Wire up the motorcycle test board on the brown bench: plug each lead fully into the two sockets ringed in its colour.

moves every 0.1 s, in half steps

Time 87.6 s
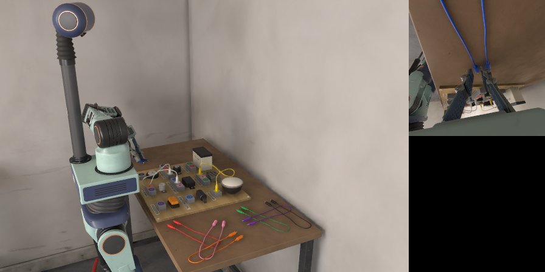C521 R406712730551579466556500583021e368632669

R498512501
R500508500
hold
hold
R500502500500500500478
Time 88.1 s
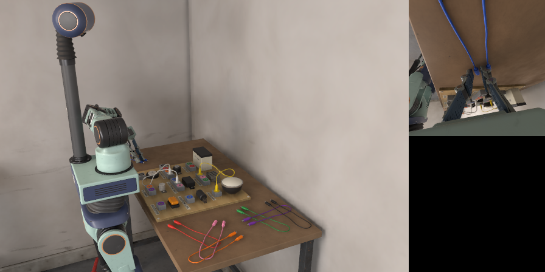C521 R406714730551579466556500583021e369634669

hold
hold
hold
hold
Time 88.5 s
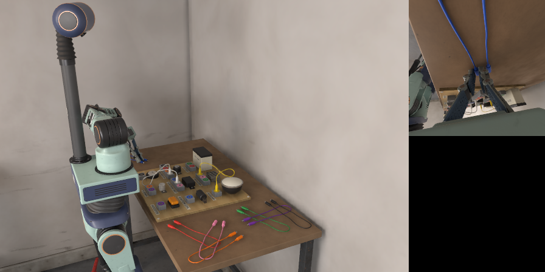C521 R406714730551579466556500583011e369634669

hold
hold
hold
R502488499501498502500
R502470499501498504500
